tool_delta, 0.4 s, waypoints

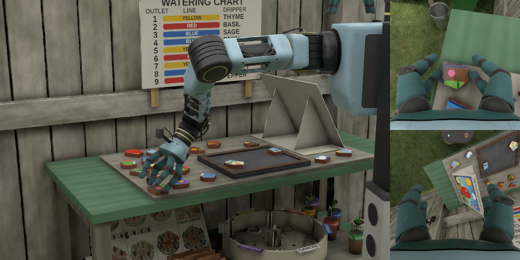R 512 41 1861, 0 100 0, -99 0 -12, 112, tips 19 -66 131, 19 66 131, -19 66 131, -19 -66 131. L -118 498 1486, -54 73 -42, -60 0 80, 60, tips 19 38 131, 19 -38 131, -19 -38 131, -19 38 131. Base. Camera 545, 0 23 97, 100 1 0

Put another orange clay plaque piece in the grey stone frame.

R500500500500500500500 L496500504501500499486t500494500i500507499m500507499r500493499 B500500500
